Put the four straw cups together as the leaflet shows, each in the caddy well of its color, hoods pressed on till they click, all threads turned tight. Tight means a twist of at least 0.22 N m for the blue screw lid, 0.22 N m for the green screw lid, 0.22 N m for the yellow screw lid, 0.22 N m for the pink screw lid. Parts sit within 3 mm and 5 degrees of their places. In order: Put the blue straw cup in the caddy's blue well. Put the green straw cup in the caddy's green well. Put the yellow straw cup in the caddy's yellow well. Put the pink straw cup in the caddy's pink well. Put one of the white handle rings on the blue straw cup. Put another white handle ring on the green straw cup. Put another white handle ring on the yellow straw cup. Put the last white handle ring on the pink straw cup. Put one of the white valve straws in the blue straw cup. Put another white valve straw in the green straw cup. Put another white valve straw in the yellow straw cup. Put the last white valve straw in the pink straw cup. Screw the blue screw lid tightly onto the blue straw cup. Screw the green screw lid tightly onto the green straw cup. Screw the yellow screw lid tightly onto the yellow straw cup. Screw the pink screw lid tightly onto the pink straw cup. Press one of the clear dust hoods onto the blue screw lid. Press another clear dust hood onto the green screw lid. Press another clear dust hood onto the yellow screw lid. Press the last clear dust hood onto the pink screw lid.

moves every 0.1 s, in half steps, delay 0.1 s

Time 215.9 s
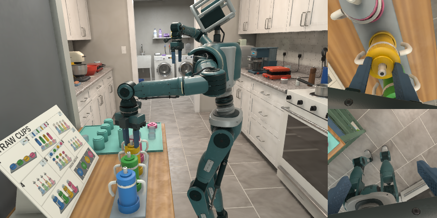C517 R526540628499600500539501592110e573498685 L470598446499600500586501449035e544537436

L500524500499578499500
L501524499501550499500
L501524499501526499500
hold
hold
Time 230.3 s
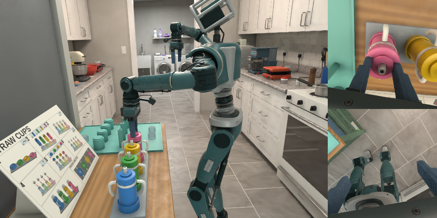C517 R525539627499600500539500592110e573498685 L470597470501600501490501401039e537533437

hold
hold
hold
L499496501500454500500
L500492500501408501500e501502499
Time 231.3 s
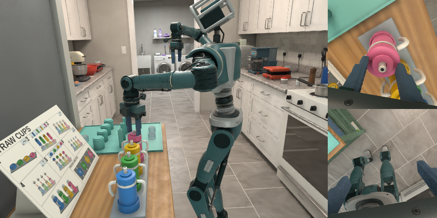C517 R525539627499600500539500592110e573498685 L470596471500600501576501435045e537532437

L500500500499386501500
Re499500501 L500500500500386500500e499504501
L500500500500386500500
L501500499500384503500
L501502499499386501500e499500499
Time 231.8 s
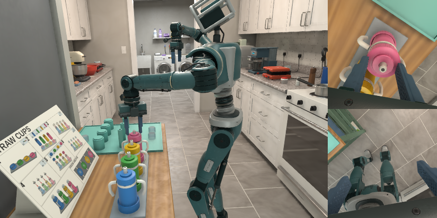C517 R525539627499600500539500592110e573498685 L470596470499600499590501544045e537533437

L500500500500386500500
Re499500501 L500500500501386501500e497506500
L500500500500386503500
L500500500499386501500
L501500501500386500500
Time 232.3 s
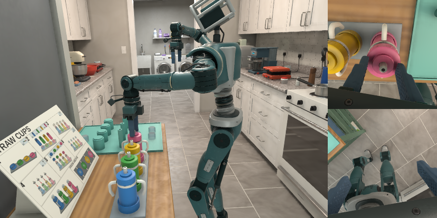C517 R525539627499600500539500592110e573498685 L470596470500600499507501600045e537533437

L501500501501384501500e500506503
L500500500501384501500
L500500500501386501500
L500500500500386500500
Re499500501 L500500500499386501500e503504500
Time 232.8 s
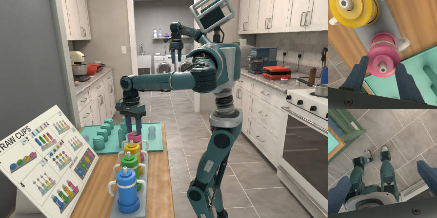C517 R525539627499600500539500592110e573499685 L470596470501600500416501554045e537533437

L500502500500386503500
L500504500501386501500
L500504500501386501500e501502501
L500504500500396500500
L500502500500436500500
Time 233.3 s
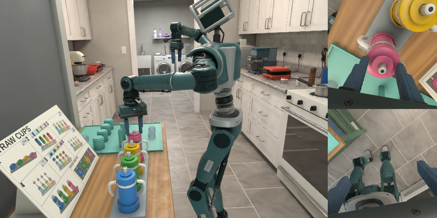C517 R525540627499600500539500592110e573499685 L470596470500600501411500454045e537534437

L500502500500476500500
L500500500
hold
L500500500500500500474
hold
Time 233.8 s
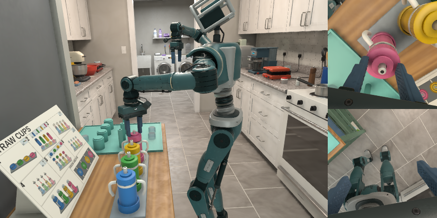C517 R525539627499600500539500592110e573499685 L470596470500600501421501438045e537534437

hold
hold
hold
hold
L500510500500514500500
L500520500500534500500
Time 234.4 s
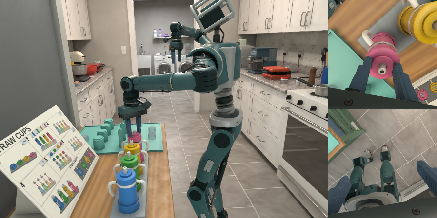C517 R525539627499600500539500592110e573499685 L470597470500600501421501439035e537534437

L501522499500566500500e497502503
L501520499499594499500e500506500
L501518499500608497500e496504502
L500518500500610497500e497500500
L500518500500610500500e500500500
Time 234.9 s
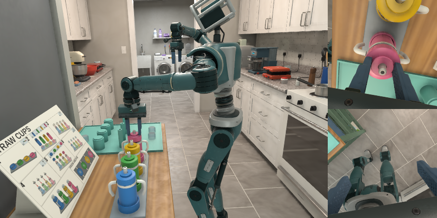C517 R526540628499600500539501592110e573499685 L470597470500600501400500508035e537534437

L500518500500610500500
L500518500500610500500
L500518500500610500500
L500518500500610500500e500502503
L500518500501610499500e500506500
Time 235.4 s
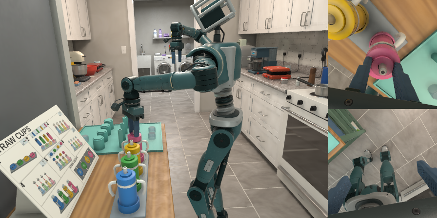C517 R526540628499600500539501592110e573499685 L470597471499600501453499588035e537533437

L500518500500610497500e497502500
L501518501499610499500e497498500
L501518501500610500500e500498500
L500518500501610499500e500498500
L500518500500612497500e499498499
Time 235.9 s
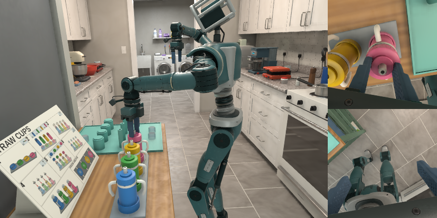C517 R526540628499600500539501592110e573499685 L470597471499600501549499587035e537533437

L501518501499610499500e497498500
L503518500500610500500e500498500
L501518499500610500500e500498500
L501518499500612500500e499500501
L500518500499612499500e497500500
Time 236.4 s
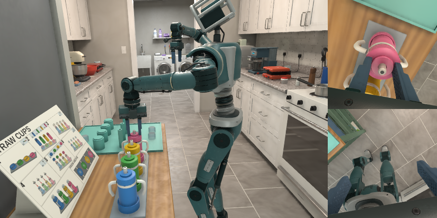C517 R526540628499600500539501592110e573499685 L470597471500600501599500516035e537533437

L501518499499610499500e497498500
L501518499500610500500e500498500
L503518500500610500500
L503518500500610500500
L501518499501610499500e497500500
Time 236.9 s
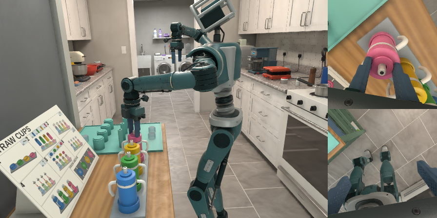C517 R526540628499600500539501592110e573499685 L470598471500600501566501425035e537533437

L501516499500606497500e496502499
L501508499499582499500e500504500
L501500499500550500500
L501498499501524499500
hold
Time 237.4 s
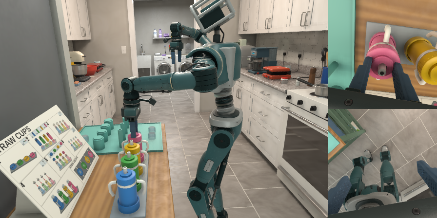C517 R525540627499600500539500592110e573499685 L470598470500600502491501400035e537533437

L501498501499502499500
hold
hold
L501500499500500500511
hold
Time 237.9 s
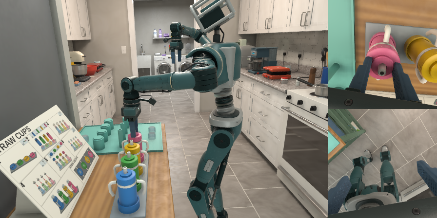C517 R525539627499600500539500592110e573499685 L470597471500600501490501401035e537533437

L500500500
hold
hold
hold
L500496500500454500500
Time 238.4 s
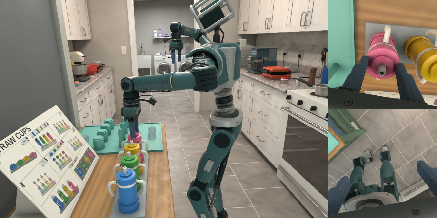C517 R525539627499600500539500592110e573499685 L470597471500600501490501401046e537533437

L500494500500408500500
L500494500501388501500e501500499
L500498500500386503500
L499500499500386503500e501504499
Re504494498 L499500499499386501500
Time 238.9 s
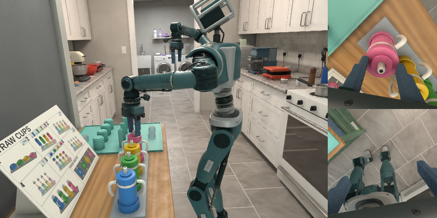C517 R525539627499600500539500592110e573499685 L470596470499600501568501427046e538532437

L500500500500386500500
L500500500501386501500e499502499
L500500500500386503500
L500500500500384503500
Re499500501 L500500500500384500500e497504500
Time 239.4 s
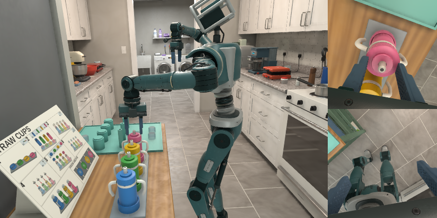C517 R525539627499600500539500592110e573498685 L470596470499600499597501523046e537533437

L500500500500384500500
L499500501500386503500
L500502500500386503500e501500501
L500500500500386500500
L500500500500386500500
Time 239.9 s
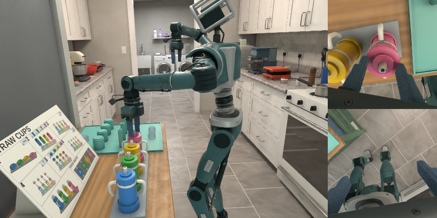C517 R525540627499600500539500592110e573498685 L470596470500600499527501596046e537533437

Re499500501 L500500500500384500500e500504500
L500500500501384501500
L500500500500386503500
L501502501499386501500e501500501
L500500500500386500500
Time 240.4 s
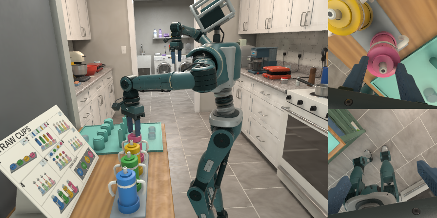C517 R525539627499600500539500592110e573498685 L470596470501600500429501570046e537533437

L499500501501386501500e501506501
L499502501501386501500
L500504500501386501500
L500504500500388500500e501504501
L500504500500396500500
